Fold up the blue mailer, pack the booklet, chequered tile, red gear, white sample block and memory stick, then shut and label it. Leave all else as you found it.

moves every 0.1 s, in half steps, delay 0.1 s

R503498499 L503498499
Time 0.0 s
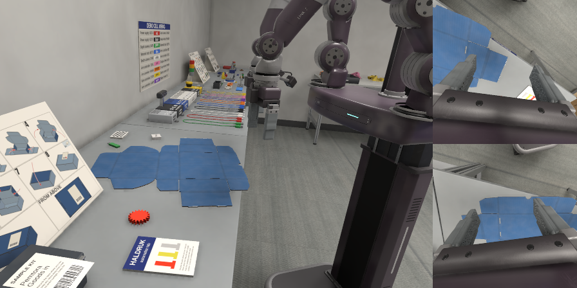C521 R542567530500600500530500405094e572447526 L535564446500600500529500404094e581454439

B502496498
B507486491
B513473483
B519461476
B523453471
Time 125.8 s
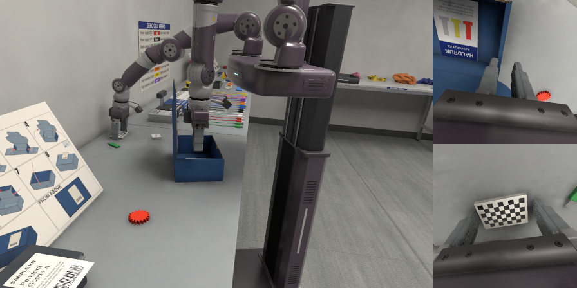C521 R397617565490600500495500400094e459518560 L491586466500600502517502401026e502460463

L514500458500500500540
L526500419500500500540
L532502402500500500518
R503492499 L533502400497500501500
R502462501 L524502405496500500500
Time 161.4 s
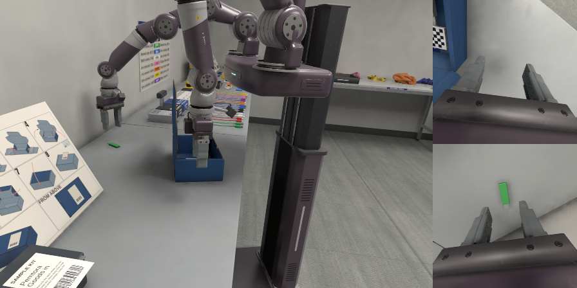C521 R401597535501600499446500416049e454497544 L494586442501600500520500402067e489459440

R499530497
R497558496
R499572497
R501570498
R503554499499498502500
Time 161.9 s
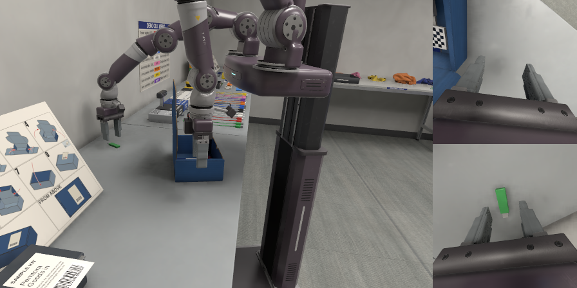C521 R400610535502600499446500416049e454509544 L494586442501600500520500402067e489459440

R503534499
R502514501499500502500e494510499 Le498500499
Re494494499
hold
hold
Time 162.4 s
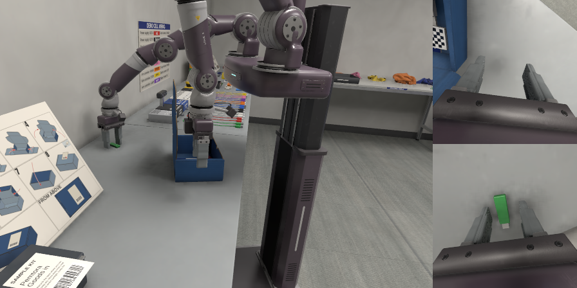C521 R400616535501600499446500416049e454518544 L494586442501600500520500402067e489459440

R503500499500500500461
hold
hold
R502496501
hold
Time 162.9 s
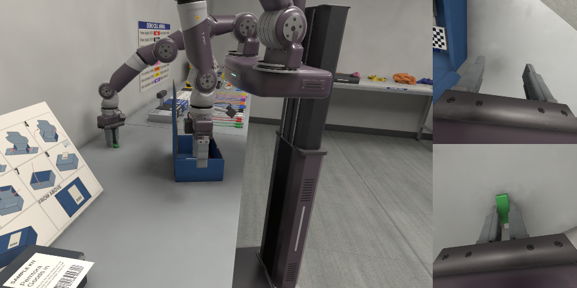C521 R400617535501600499446500416018e454518544 L494586442501600500520500402067e489459440

hold
R502492501
R501462503
R505432504
R516426517
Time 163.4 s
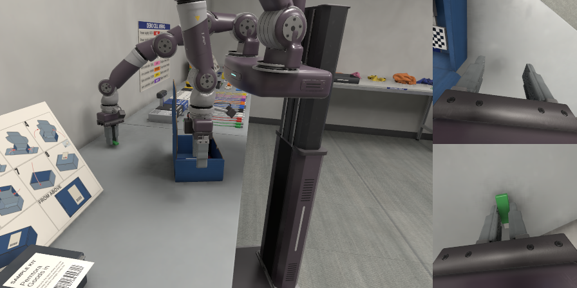C521 R399611535500600499446499416018e454514544 L494586442501600500520500402067e489459440

R532436535
R547448554
R558458568
R562464574
R563466575
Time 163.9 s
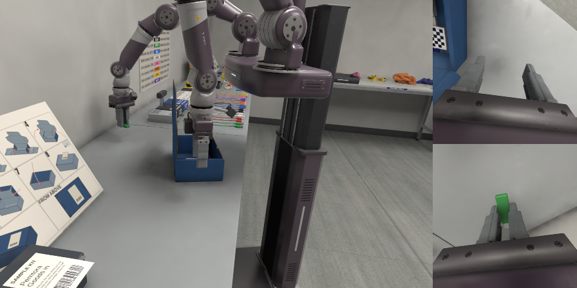C521 R410597548500600498447499415018e455489550 L494586442501600500521500402067e489459440

R565466576e518440546 Le502500501
R565466576
R563466575
R560470569
R539480543
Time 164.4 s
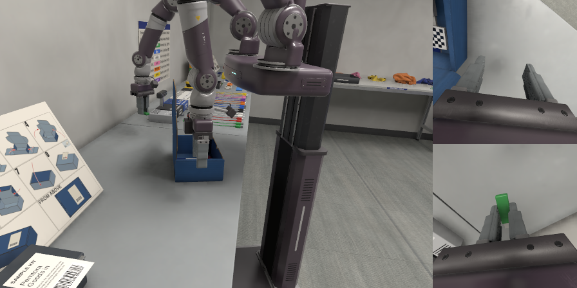C521 R426588568500600498446499416018e462473563 L494586442501600500520500402067e489459440

hold
R504498502
hold
B499500500
R504498502 B491500500
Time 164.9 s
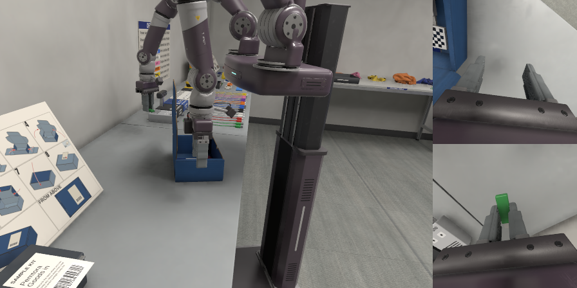C521 R429587572501600499446500416018e464469567 L494586442501600500520500402067e489459440

B476500500
B461500501
B453500501
B454500501
B464500500
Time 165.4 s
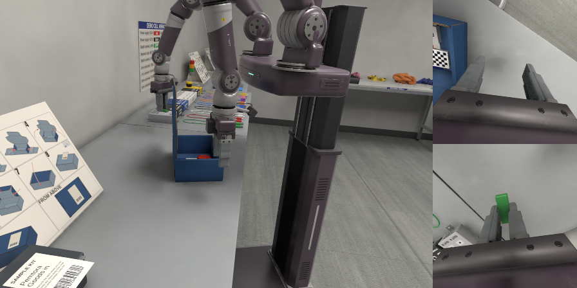C521 R448586575501600499447499415018e479469569 L512586445501600500521500402067e504459442

B479500500
hold
hold
hold
hold
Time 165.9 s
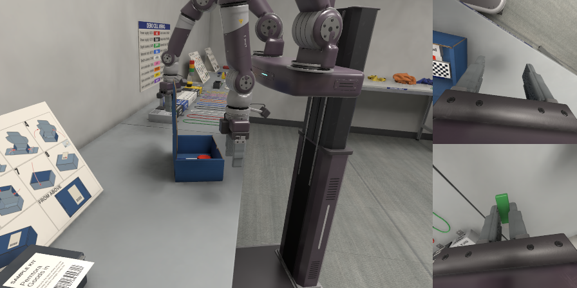C521 R453587576502600499447500415018e488470571 L518587446501600500521500402067e514459444

hold
hold
hold
hold
hold
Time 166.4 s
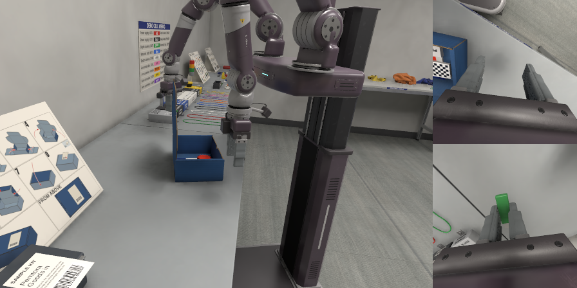C521 R454586576501600499447499415018e489469571 L519586446501600500521500402067e514459444

hold
R545496489500490500500
R583496476499480502500
R592498467499476502500
R583500458498476499500
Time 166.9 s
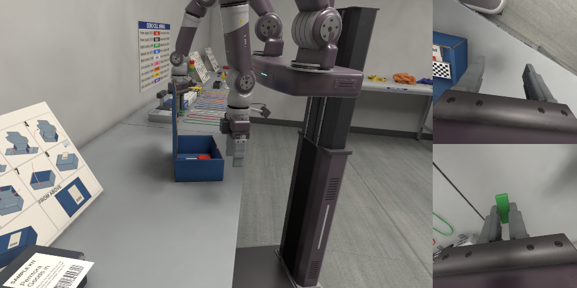C521 R465586573500600499455499411018e492466570 L519586446501600500521500402067e514459444

R564502442499476497500
R546502429501476498500
R530502415500476500500
R518502404497476501500
R515502401498476499500
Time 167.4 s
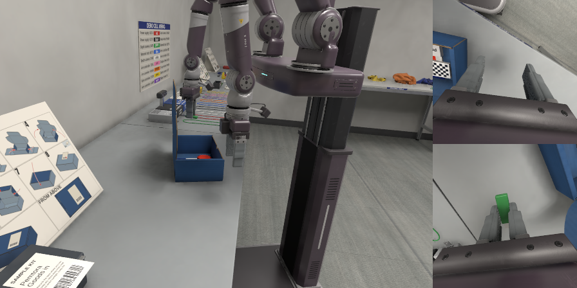C521 R479587554501600500477500403018e496462558 L519586446501600500521500402067e514459444

R514502398498476499500
R512500397497476501500
R511500399497476501500
R511502399498476499500
R511502399496476498500
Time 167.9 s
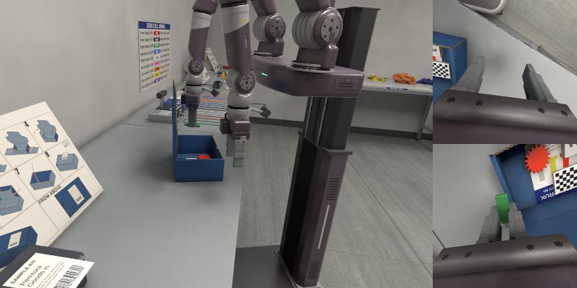C521 R483588527501600500500500400018e498463537 L519586446501600500521500402067e514459444

R511502399496476498500
R511500405497478501500
R507498439497486501500
hold
hold
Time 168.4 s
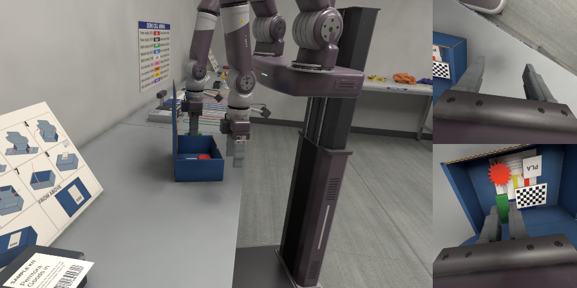C521 R485589506501600499517499401018e503466521 L519586446501600500521500402067e514459444

R499500502
R498506499
R485536495
R470570492
R476590495
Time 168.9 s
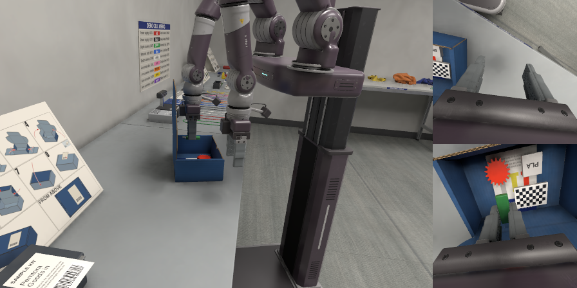C521 R484592505502600499517498402018e502470521 L519586446501600500521500402067e514459444

R487592498
R499572502
R502546501
R504522502
hold
